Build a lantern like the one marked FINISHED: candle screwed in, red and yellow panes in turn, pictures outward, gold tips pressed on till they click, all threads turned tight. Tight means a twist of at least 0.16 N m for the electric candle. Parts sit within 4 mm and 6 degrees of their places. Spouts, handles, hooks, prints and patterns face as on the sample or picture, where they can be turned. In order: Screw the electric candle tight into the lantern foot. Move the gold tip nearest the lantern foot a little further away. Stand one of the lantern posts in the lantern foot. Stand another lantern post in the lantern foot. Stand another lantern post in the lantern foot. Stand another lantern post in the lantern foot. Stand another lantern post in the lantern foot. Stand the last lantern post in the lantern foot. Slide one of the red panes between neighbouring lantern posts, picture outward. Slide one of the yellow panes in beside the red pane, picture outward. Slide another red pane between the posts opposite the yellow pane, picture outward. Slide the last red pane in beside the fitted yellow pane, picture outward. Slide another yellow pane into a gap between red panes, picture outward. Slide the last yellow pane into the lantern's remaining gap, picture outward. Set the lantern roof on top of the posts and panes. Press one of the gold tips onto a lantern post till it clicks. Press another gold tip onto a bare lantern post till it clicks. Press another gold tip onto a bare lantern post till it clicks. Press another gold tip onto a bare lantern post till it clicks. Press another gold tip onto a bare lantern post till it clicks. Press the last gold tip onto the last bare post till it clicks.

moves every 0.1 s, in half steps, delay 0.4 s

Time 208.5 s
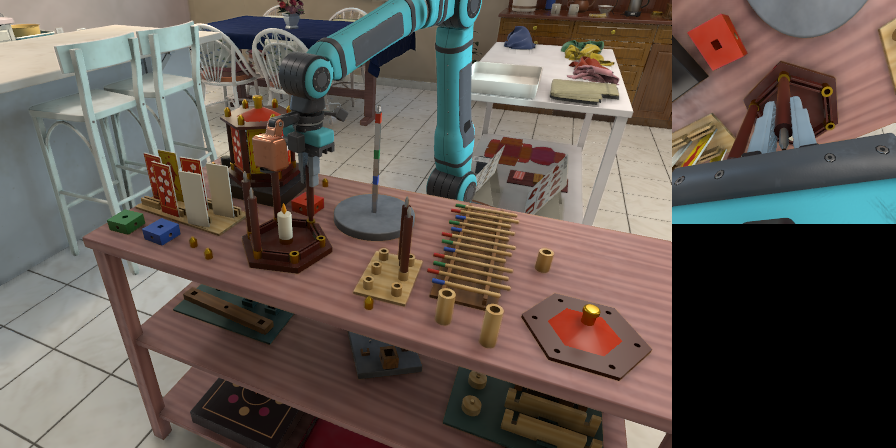C531 R487611484500600500573500432016

R502516500
R502530500
R502540500
R502542500
R502530500
R502528500
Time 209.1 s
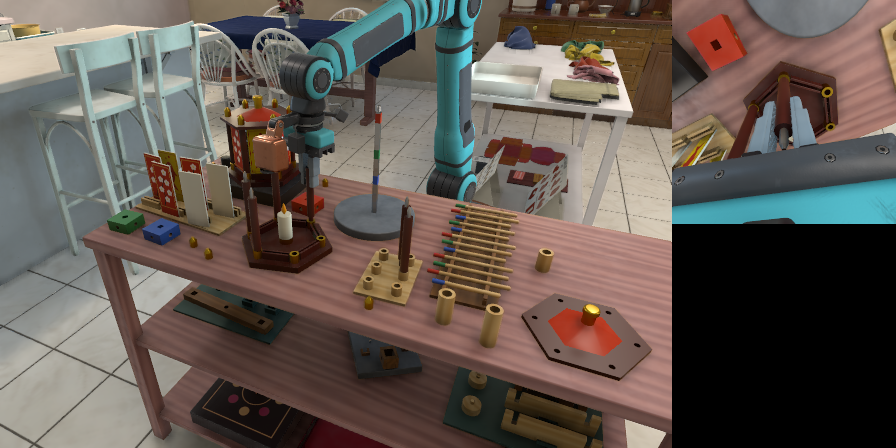C531 R487612484500600500573500432016

hold
hold
hold
hold
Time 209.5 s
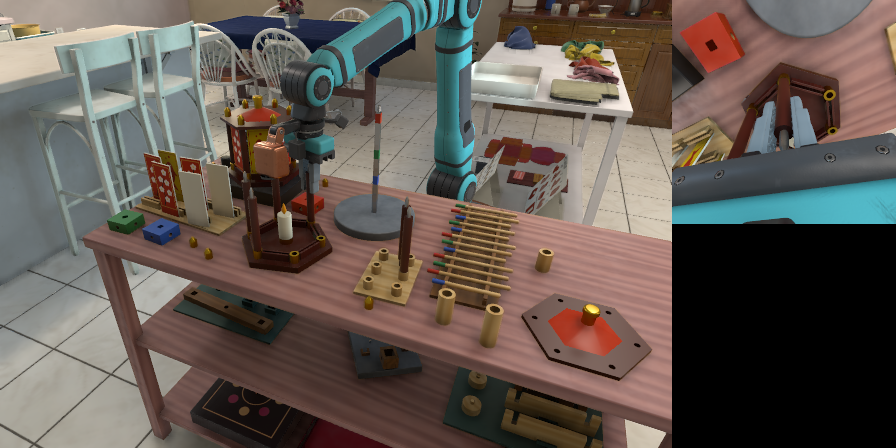C531 R487615484499600499573500432017

R502508500
R502500500500500498514
R502496500
R503492503500500500500
hold
R503490503
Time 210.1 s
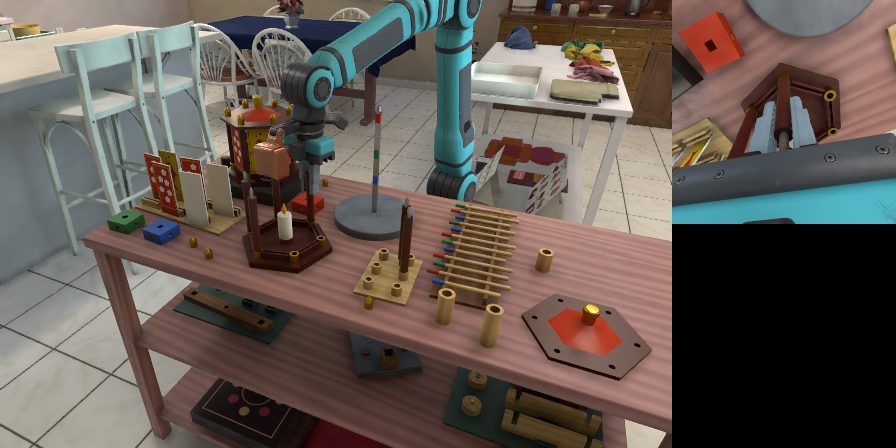C531 R487615484499600499573500432016

R502476500
R502452500
R502418500
R504392501
